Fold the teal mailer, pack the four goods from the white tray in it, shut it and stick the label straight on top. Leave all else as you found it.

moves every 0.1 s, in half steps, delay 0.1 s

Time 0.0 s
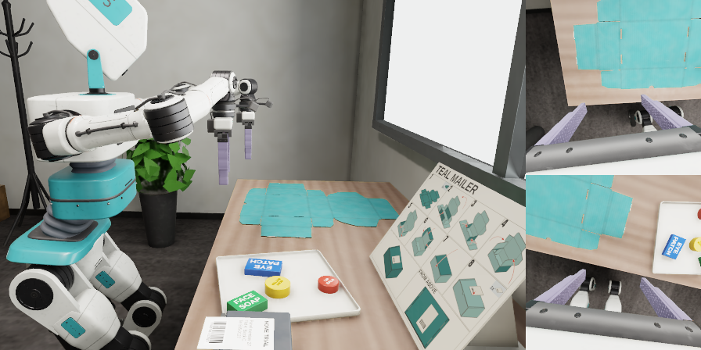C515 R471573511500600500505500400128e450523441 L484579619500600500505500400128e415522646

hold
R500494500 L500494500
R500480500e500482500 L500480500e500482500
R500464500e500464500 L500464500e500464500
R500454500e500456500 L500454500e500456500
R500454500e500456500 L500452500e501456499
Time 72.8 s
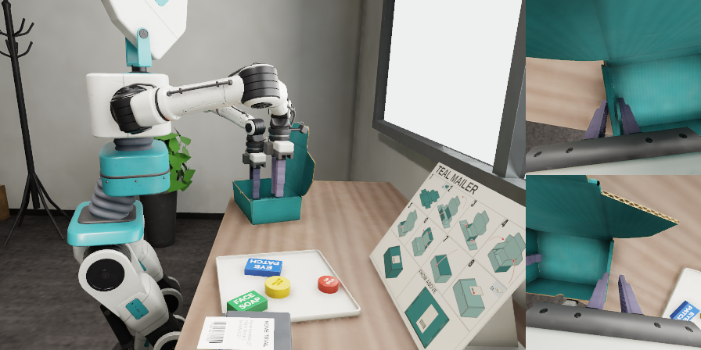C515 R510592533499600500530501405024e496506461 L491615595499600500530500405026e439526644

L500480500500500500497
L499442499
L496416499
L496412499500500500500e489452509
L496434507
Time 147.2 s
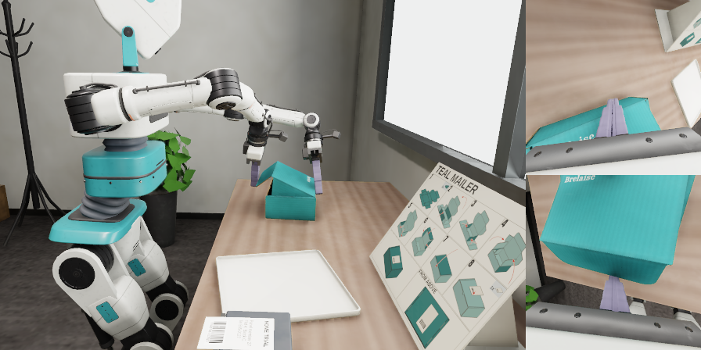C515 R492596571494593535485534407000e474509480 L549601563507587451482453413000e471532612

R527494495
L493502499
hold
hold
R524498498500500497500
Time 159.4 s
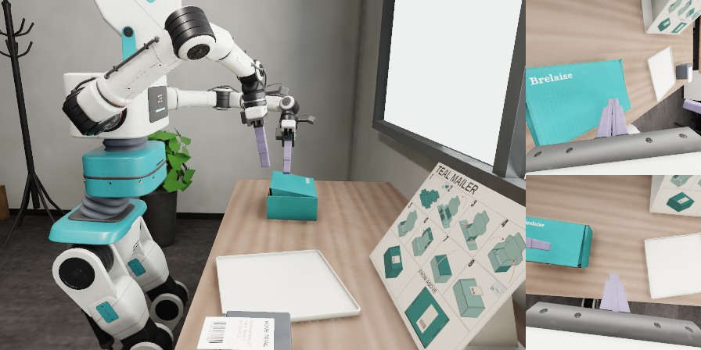C515 R501565515518598498491500400000e461481449 L520583565494582443492443418000e457524639

L499520499500498500500
L498538496500496500500
L497542497500496500500
L497534500
L497528500500498500500
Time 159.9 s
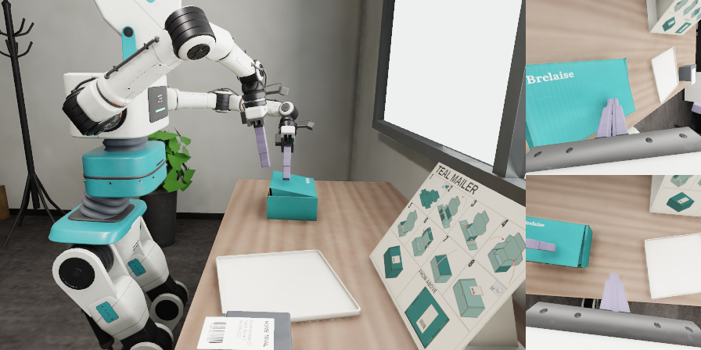C515 R501565515518598498491500400000e461481449 L519590565496582443494443418000e456527639

L497524500
L497516500
hold
hold
L497512500
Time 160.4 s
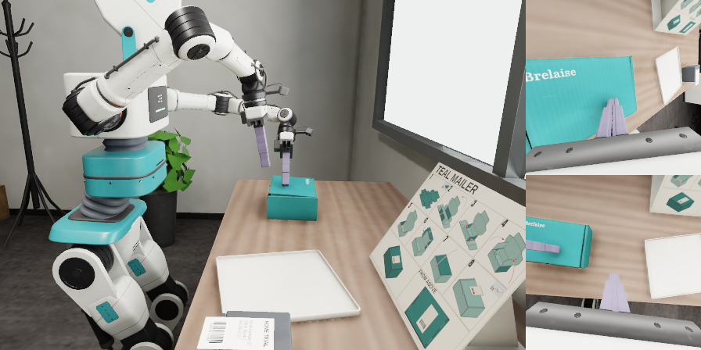C515 R501565515518598499491500400000e461481449 L519594565496582443494443418000e456529639

L497516503
L499488507503500500500
L499454518507500501500
L503436535511500500500e499456507
L505436554517500499500
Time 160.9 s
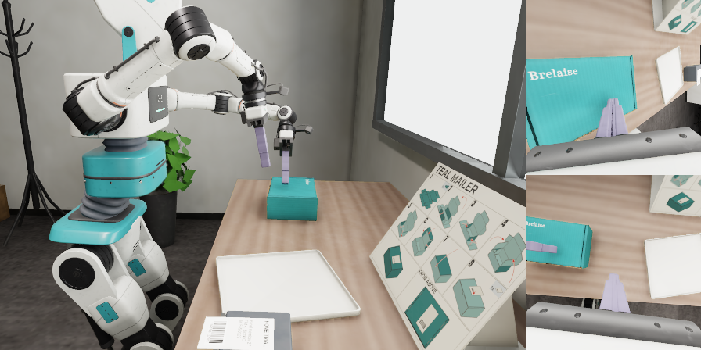C515 R501565515518598498491500400000e461481449 L519589568496584446494445416000e455525641

L504436564521500498500
L504438566523500499500
L506438568523500499500
L507438566523500499500
L507438566523500499500
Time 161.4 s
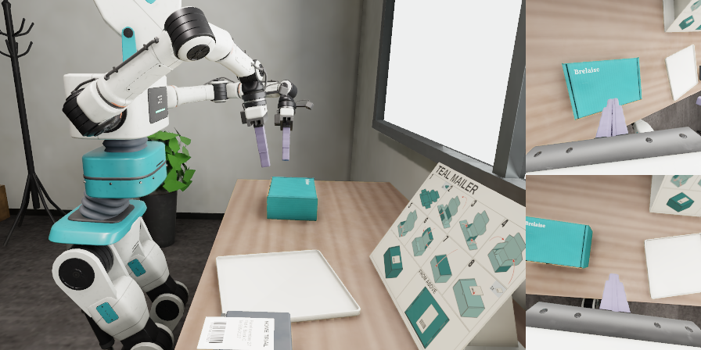C515 R501565515518598498491500400000e461481449 L520572586498593463494463407000e453514642

L504438566523502499500e497458494
L506438568523502499500e497454492
L505442562520500499500e501464490
L504464537514500499500
L500490511506500500500
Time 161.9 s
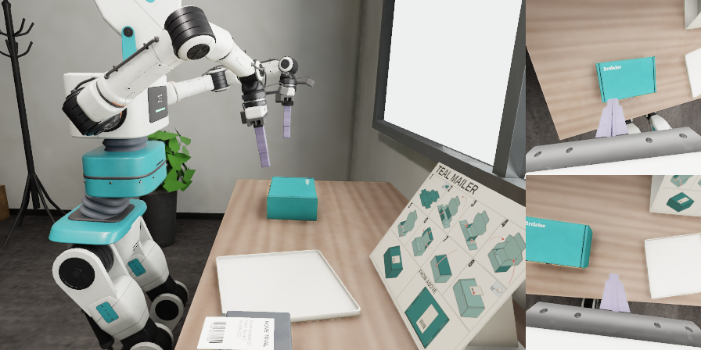C515 R501565515518598499491500400000e461481449 L521555603499598482493482402000e453504640

hold
hold
L500500500
hold
R501502484504494498500
R500506456512486492500
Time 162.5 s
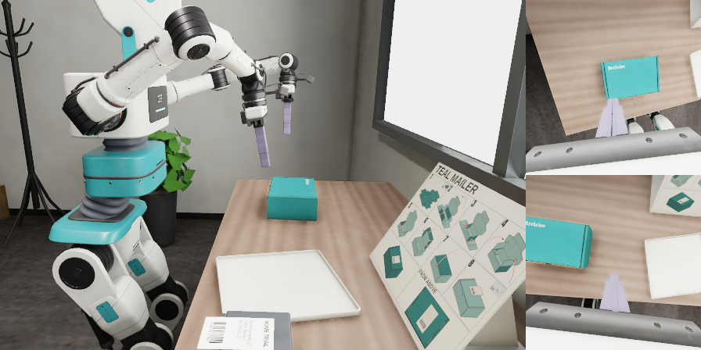C515 R501565515518598499491501400000e461481446 L521555604499599483493483402000e453504640

R496510434522482488534
R496510425531484485500
R495510422538490483500e412552356
R495510422545498481500e390570360
R495506422547508478500e372594371
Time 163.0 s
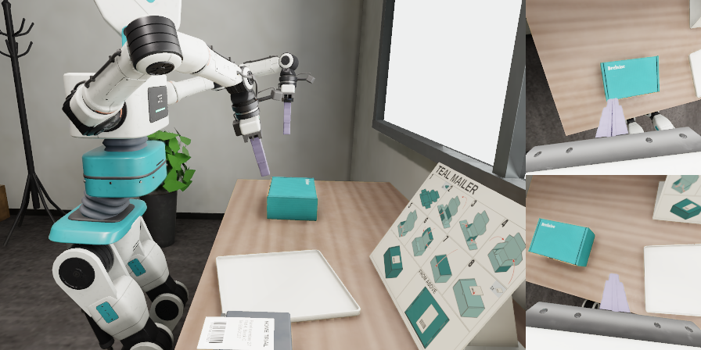C515 R500568498528593524505524403002e447490417 L521555603499599483493483402000e453505640

R497506424549516477500
R498504425549520474500
R500502418544526470500
R499502407540532466500 L500500500
R496504395528534461500e336578507
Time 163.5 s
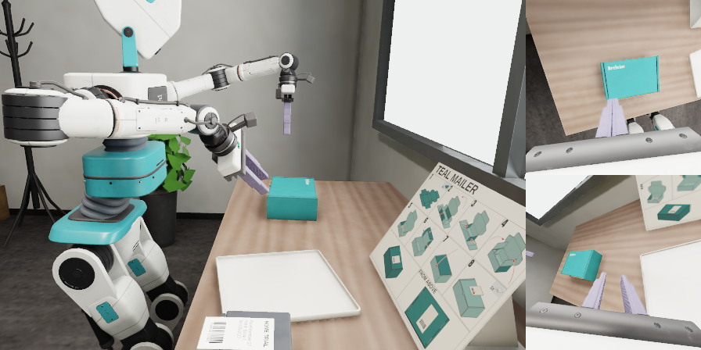C515 R500569477554564555504563423034e407520390 L521555603499599483493483402000e453505640

R492506381511534456500e350556527
R488508375491530454500
R484510376473526456500
R480514378460522461500
R477514383453514465500e458452513
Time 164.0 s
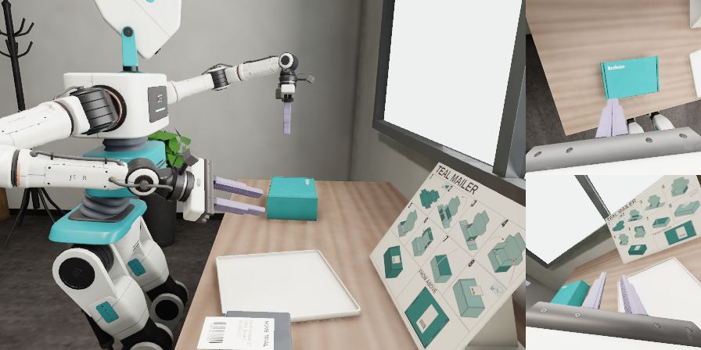C515 R497571445587531538511563423034e369534396 L521555603499599483493483402000e453504640

R474514389448508468500e476446505
R470512391439504471500e481468509
R466512392434500472500
R463514398430494473500
R462516402428490477500
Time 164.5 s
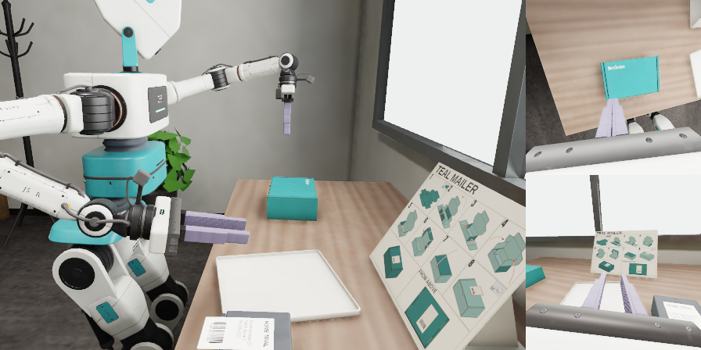C515 R490574414597516520518510402034e361523399 L521555603499599483493483402000e453505640

R460516408428486480500
R458516415429480483500
R459518421429476486500
R460518425433474487500
R459518429436470490500
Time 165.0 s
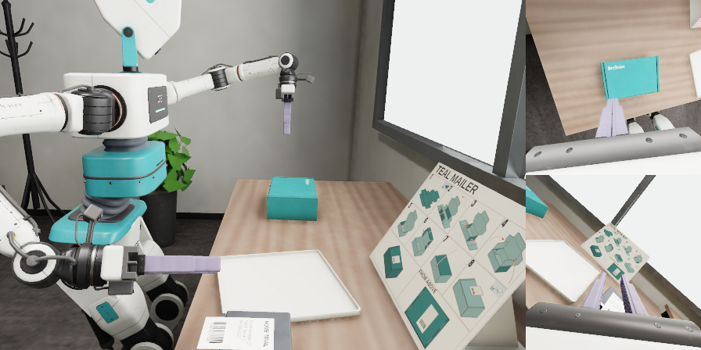C515 R479579390595513527530442424034e364521397 L521555603499599483493483402000e453505640

R461518434439470493500
R462518438443470497500
R462518443449470499500
R464518448455470502500
R471516454465476503500
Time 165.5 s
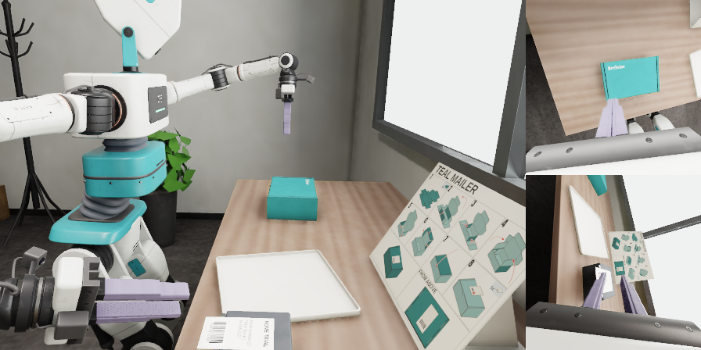C515 R467584372585527544540411478034e376522393 L521555603499599483493483402000e453505640

R485508475482488502500
R497500494494496500500
R500500500
hold
hold
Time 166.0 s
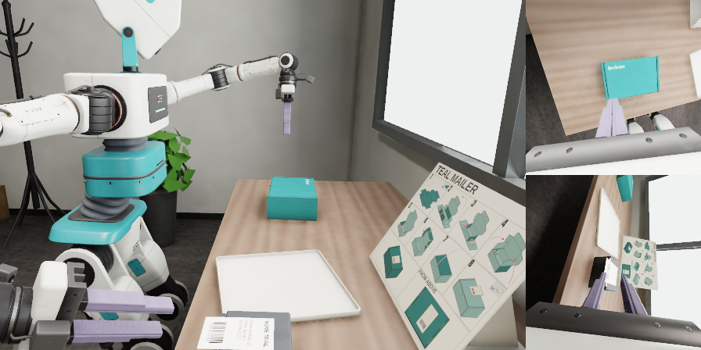C515 R463586366579536549542409498034e382523391 L521555603499599483493483402000e453505640

hold
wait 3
R506514505501500493500
R513526509501498484500e552512491
R517526505498496482500
R516524501498498485500
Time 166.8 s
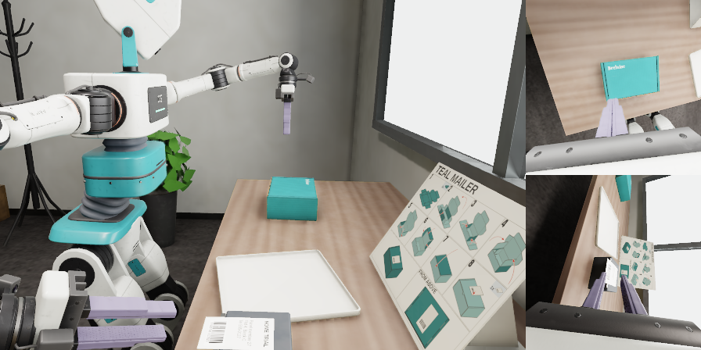C515 R465589367581531550537407497034e387525390 L521555603499599483493483402000e453504640

R514522502499498486500
R513526507499498486500
R519518509500500489500
R522510512501502493500e504512501
R525504515500500494500e497504500
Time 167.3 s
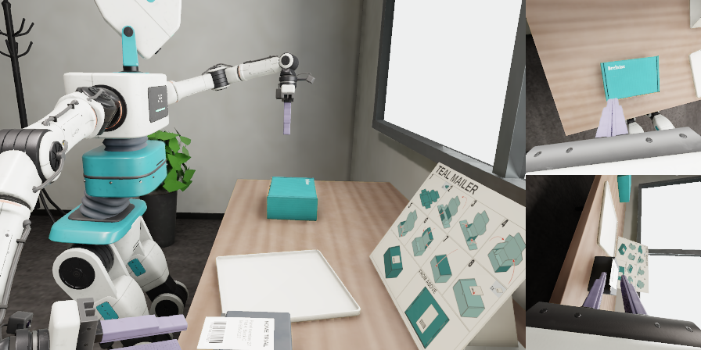C515 R469595368583521551525403499034e407532391 L521555603499599483493483402000e453504640

R525504512e494498500
R526504513500500497500
R523504513
R516502509
hold
